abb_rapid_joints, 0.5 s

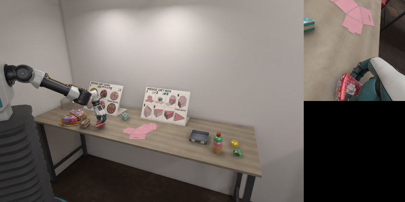R joints -16 59 89 49 -91 153, 248 -594 67, 27 14 -95, -85 -44 -30, 36, tips 15 21 124, 24 73 126, 6 72 125, -10 40 59, -21 40 53. Torso joints 460. Base. Camera -1241 -448 789, 86 -35 -36, -38 -92 -1
MoveAbsJ [-16.2,58.8,88.9,49.5,-90.5,152.9], vmax, fine, tool0;
g_MoveTo 36.2;
Set_thumb [15.1,21.3,124.2];
Set_index [23.8,72.6,125.6];
Set_middle [6.4,72.4,125.1];
Set_ring [-9.7,40.4,58.8];
Set_little [-21.2,39.8,53.3];
Set_torso [460.0];
Set_base [0.0,0.0,0.0];

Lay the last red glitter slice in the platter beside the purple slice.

MoveAbsJ [-15.6,63.7,101.3,47.6,-93.1,134.2], vmax, fine, tool0;
g_MoveTo 21.2;
Set_thumb [17.0,40.7,119.4];
Set_index [22.7,61.9,123.4];
Set_middle [5.9,63.5,121.9];
Set_ring [-10.7,42.1,56.6];
Set_little [-21.1,40.6,52.2];
Set_base [0.0,-0.1,0.0];
